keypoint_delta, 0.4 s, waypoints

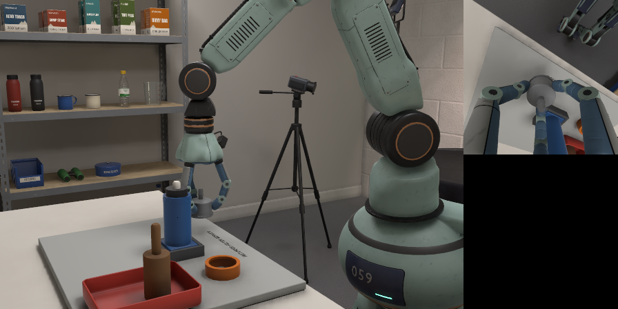R -65 290 960, 0 100 0, 51 0 -86, 39, tips 0 -28 146, 25 15 146, -23 13 146. Base. Camera 367, 0 19 98, 100 0 0

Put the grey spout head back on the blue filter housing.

R490394471509499487493499513t500517493i480488490m520488489
